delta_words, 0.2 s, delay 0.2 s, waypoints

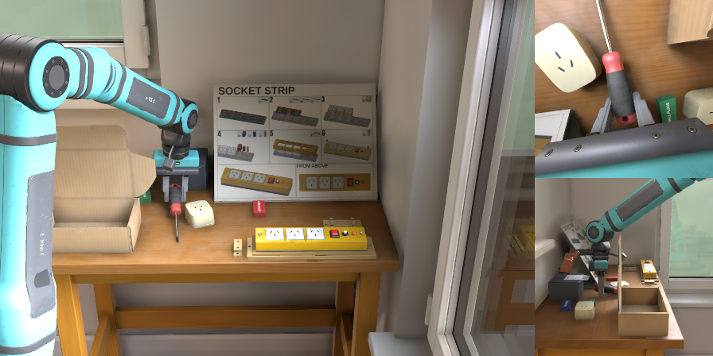R -232 889 1580, -8 100 1, -99 -8 -15, 32. Base. Camera 918, 0 47 88, 100 0 0

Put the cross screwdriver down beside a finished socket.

R left 1 down 12 away 2 tipaway 4 close 10 B500500500
